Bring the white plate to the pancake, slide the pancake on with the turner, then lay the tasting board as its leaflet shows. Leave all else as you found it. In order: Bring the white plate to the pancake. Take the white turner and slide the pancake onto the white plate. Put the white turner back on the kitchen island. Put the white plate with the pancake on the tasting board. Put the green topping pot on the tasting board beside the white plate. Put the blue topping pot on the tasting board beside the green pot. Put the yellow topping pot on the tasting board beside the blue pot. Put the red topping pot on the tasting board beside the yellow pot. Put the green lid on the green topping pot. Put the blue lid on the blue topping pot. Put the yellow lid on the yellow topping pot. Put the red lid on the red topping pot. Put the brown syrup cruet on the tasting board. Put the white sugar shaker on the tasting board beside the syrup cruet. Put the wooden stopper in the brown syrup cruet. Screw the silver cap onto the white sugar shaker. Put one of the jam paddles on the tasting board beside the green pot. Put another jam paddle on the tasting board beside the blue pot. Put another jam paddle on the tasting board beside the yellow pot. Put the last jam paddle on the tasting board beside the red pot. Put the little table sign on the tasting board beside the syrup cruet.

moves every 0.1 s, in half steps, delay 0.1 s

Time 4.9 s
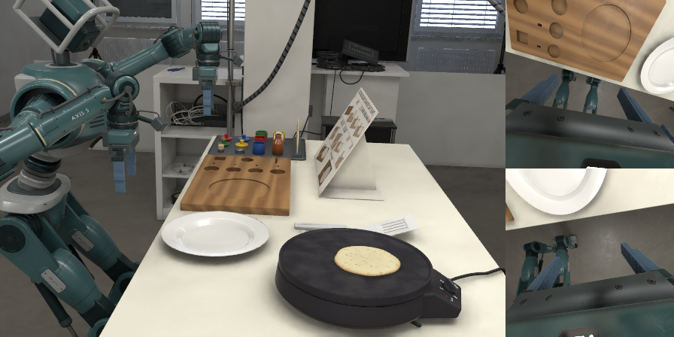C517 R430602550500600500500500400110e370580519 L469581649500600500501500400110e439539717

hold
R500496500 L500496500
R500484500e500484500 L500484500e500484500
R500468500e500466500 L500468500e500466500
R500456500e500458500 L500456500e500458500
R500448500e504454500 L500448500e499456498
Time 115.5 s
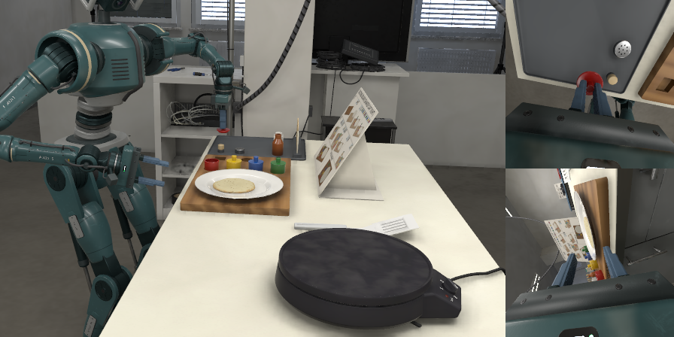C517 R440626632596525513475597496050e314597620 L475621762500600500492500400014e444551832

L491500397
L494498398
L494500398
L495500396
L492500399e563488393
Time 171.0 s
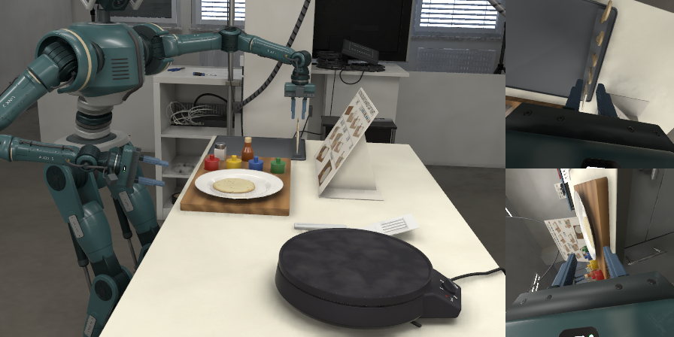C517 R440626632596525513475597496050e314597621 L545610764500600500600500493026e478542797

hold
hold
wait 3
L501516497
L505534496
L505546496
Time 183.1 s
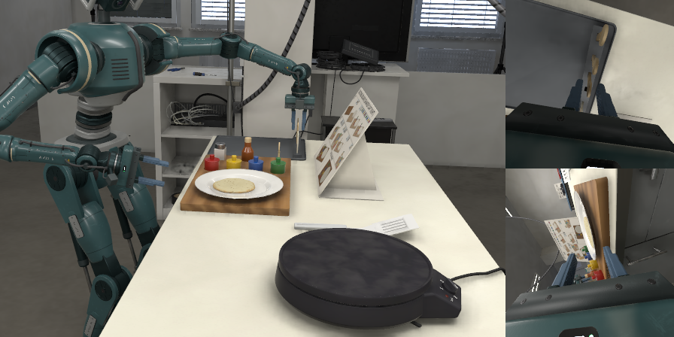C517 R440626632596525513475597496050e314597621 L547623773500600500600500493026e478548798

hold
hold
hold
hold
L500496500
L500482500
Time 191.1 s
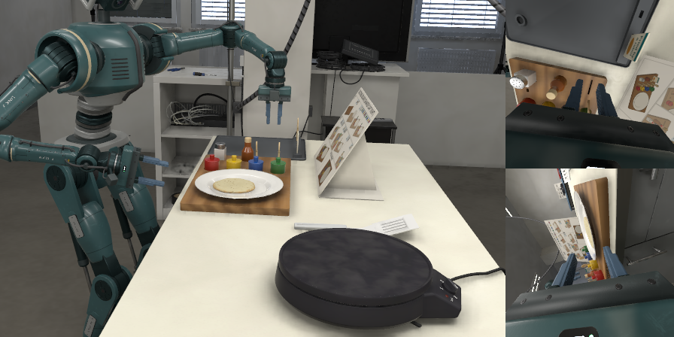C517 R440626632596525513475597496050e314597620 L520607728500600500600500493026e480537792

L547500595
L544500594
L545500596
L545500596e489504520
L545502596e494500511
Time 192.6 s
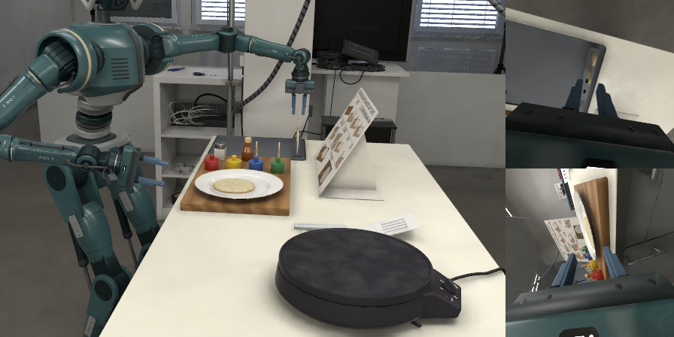C517 R440626632596525513475597496050e314597621 L547610784500600500600500493026e475543803

hold
hold
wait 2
L502516499
L504534498
L502546499
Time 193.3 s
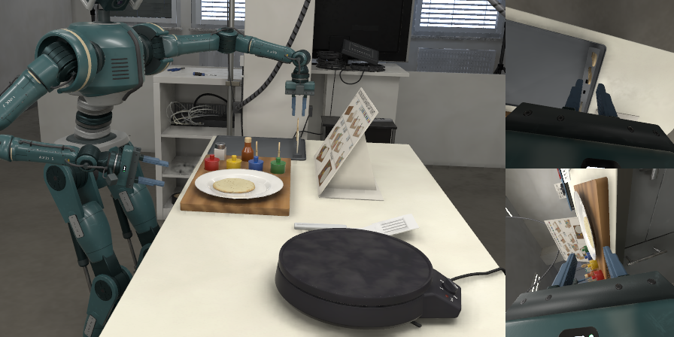C517 R440626632596525513475597496050e314597621 L547611783500600500600500493026e475544803

L500548500
L501540502
L500528500
L500514500
L500504500
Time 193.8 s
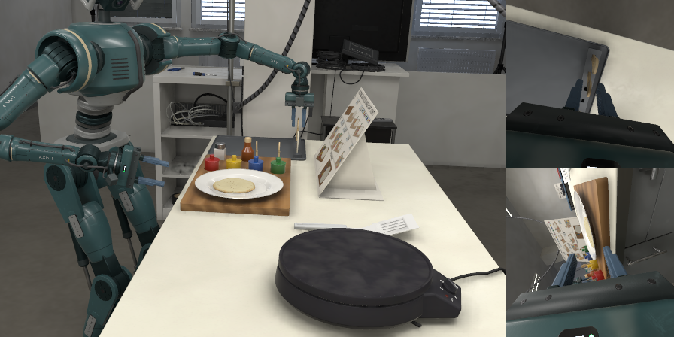C517 R440626632596525513475597496050e314597621 L547623783500600500600500493026e476548801

hold
L500500500500500500474
L500500500
hold
hold
hold
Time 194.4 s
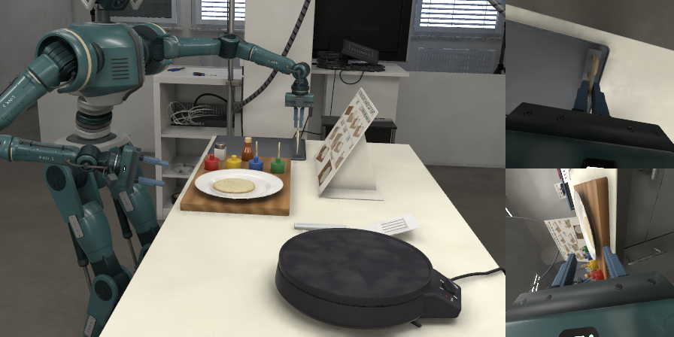C517 R440626632596525513475597496050e314597621 L547623783500600500600500493009e476548801

hold
L502496499
L502482499
L502464499
L500446500
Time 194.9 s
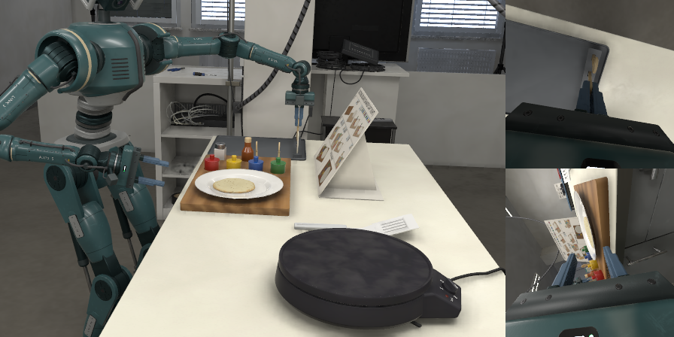C517 R440626632596525513475597496050e314597621 L548620783500600500600500493003e476548801

L500430500
L497416497
L490410487
L473428461e488466512
L454452437e487470514
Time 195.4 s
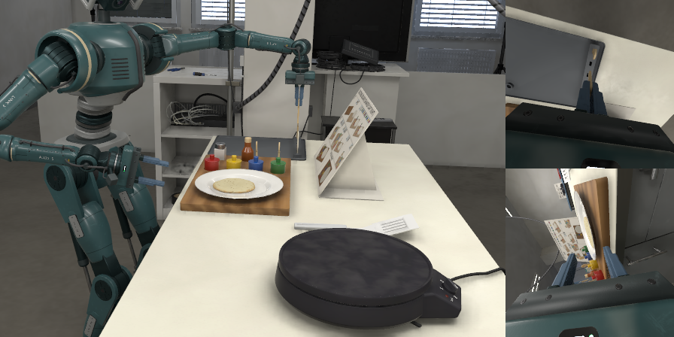C517 R440626632596525513475597496050e314597620 L547601782501600500600499493003e474541804

L444478424
L440494419
L439500417
L440500415
L440500415
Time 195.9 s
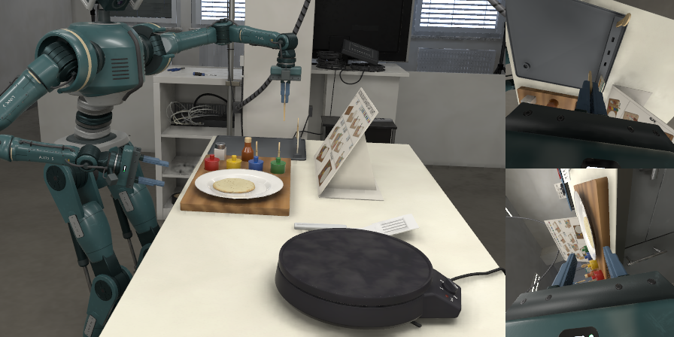C517 R440626632596525513475597496050e314597620 L530594760501600501600499493003e471536807

L440502415
L441502416e512486477
L441500416e514482472
L440498415e516482467
L441500416
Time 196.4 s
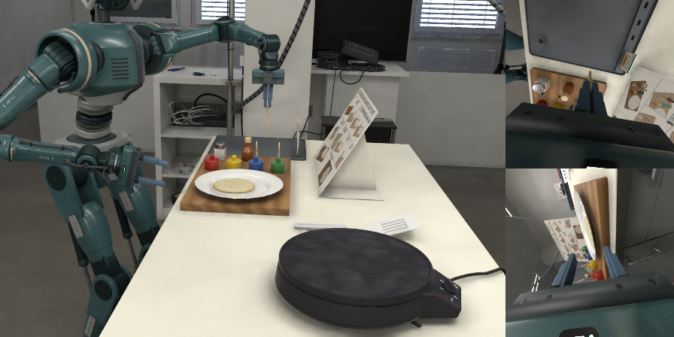C517 R440626632596525513475597496050e314596621 L513594736500600500600500493003e474533802

L441500416
L441500416
L439500417
L442502418e517482438
L446518423
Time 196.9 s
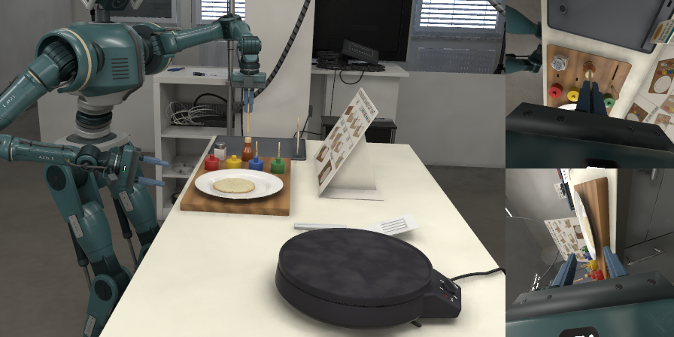C517 R440626632596525513475597496050e314596621 L497595713500600501600500493003e480530788

L452538433
L472560460
L490572487
L500560500
L501540502
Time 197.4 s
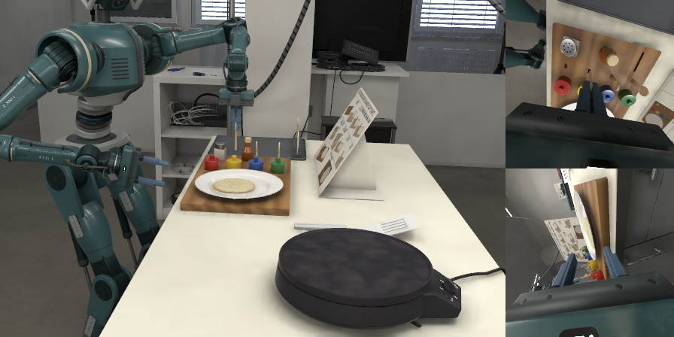C517 R440626632596525513475597496050e314597621 L488609701500600501600501493003e485533774

L500518500
hold
hold
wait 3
L500510494
L501518487498502501500
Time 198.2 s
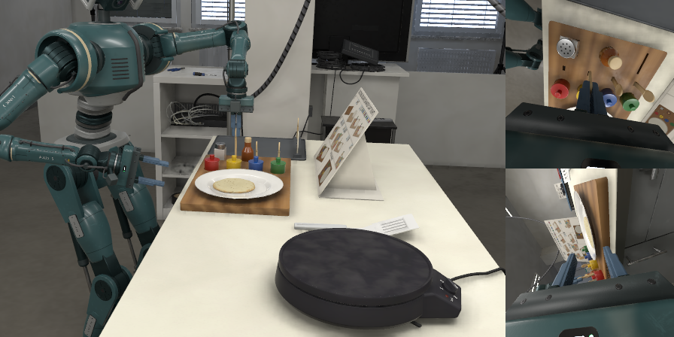C517 R440626632596525513475597496050e314597620 L488612701500600500600500493003e485535774

L501518487
L501516491
L498516496
L499512498
L500506500
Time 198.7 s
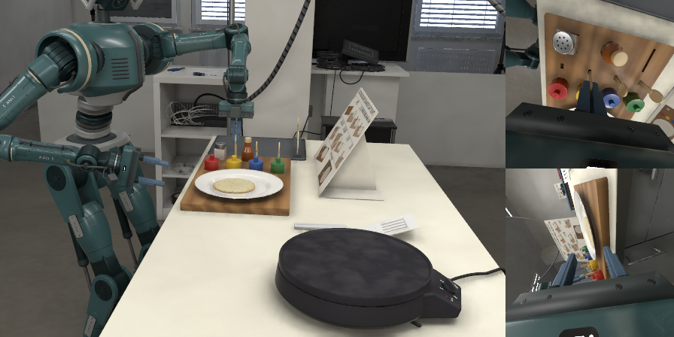C517 R440626632596525513475597496050e314597620 L488617699499600499600500492003e486538771

hold
hold
hold
L500502500
L500506500
L500510500
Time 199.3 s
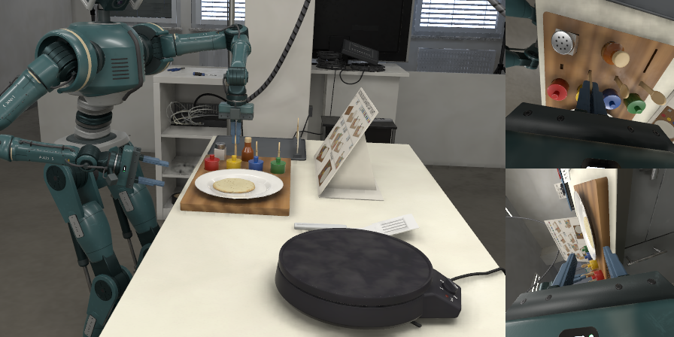C517 R440626632596525513475597496050e314597620 L488618699499600499600500492003e486538771

L500510500
L500510500
L500510500
L500508500
L500508500
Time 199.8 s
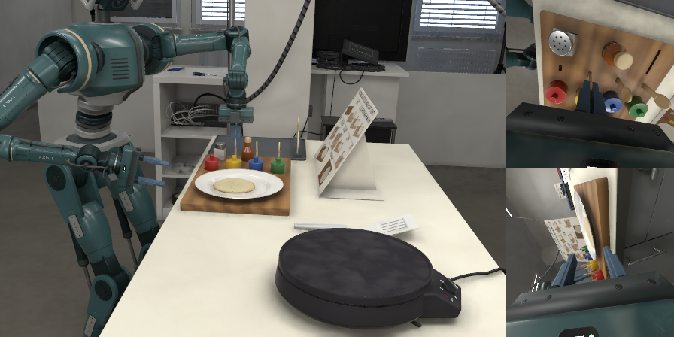C517 R440626632596525513475597496050e314597620 L488620699500600499600500492003e486540770

L500510500e500498496
L500510500
L500506500
L500504500
hold
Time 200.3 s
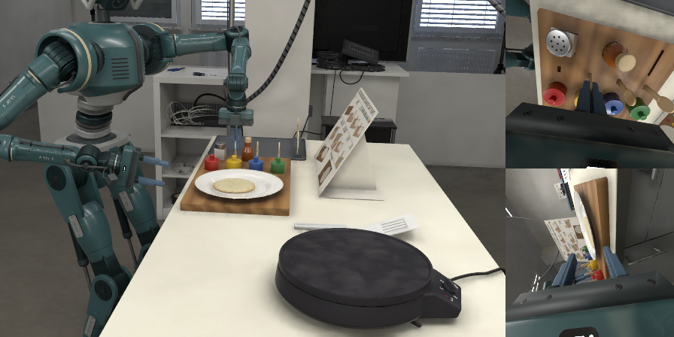C517 R440626632596525513475597496050e314596620 L488622699500600499600500492003e486540770

hold
L500502500500500500510
L500502500499500498508
hold
L500500500500500500500
